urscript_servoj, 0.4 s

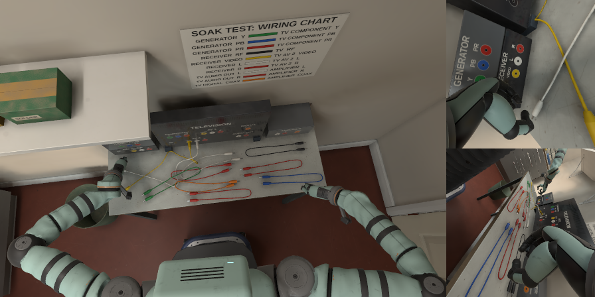R joints 88 126 -112 129 147 -27 -99, 349 -401 125, 39 -12 -91, 29 96 0, 8, tips 14 25 91, 15 54 92, 5 37 62. L joints 69 79 -87 112 40 -54 67, 530 336 35, 16 37 -91, -91 41 0, 8, tips 15 -24 90, 15 -54 91, 5 -36 62. Torso joints 201. Base. Camera 224 -50 1218, 28 -4 -96, -12 -99 0
servoj([1.5286, 2.1962, -1.9613, 2.2470, 2.5578, -0.4693, -1.7245]) # right
rq_move(229) # right
set_thumb([0.014, 0.025, 0.091]) # right
set_index([0.015, 0.054, 0.092]) # right
set_middle([0.005, 0.037, 0.062]) # right
servoj([1.2045, 1.3769, -1.5137, 1.9491, 0.6962, -0.9348, 1.1662]) # left
rq_move(229) # left
set_thumb([0.015, -0.024, 0.090]) # left
set_index([0.015, -0.054, 0.091]) # left
set_middle([0.005, -0.036, 0.062]) # left
set_torso([0.201])
set_base([0.000, 0.000, 0.0000])

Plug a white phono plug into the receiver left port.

servoj([1.5286, 2.1975, -1.9606, 2.2478, 2.5578, -0.4700, -1.7242]) # right
set_thumb([0.015, 0.025, 0.091]) # right
servoj([1.1553, 1.3102, -1.5390, 1.8806, 0.5953, -0.9165, 1.2376]) # left
rq_move(228) # left
set_index([0.014, -0.054, 0.091]) # left
